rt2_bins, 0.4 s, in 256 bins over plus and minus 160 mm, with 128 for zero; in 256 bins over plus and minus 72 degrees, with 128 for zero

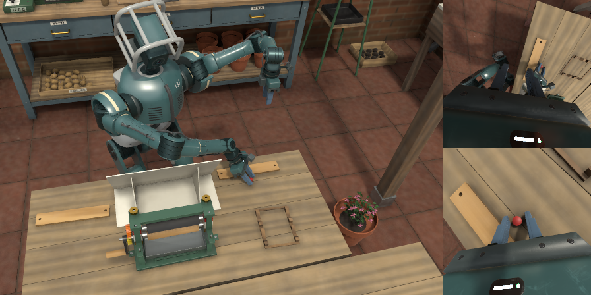R 485 158 19, 49 29 -82, 50 -87 0, 33. L 377 330 315, 0 0 -100, 87 -49 0, 38. Base. Camera 1142 -740 1372, -47 50 -73, 69 72 5

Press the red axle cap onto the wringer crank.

0 128 128 128 128 128 128 255 128 128 128 128 128 128 167 128 128 128
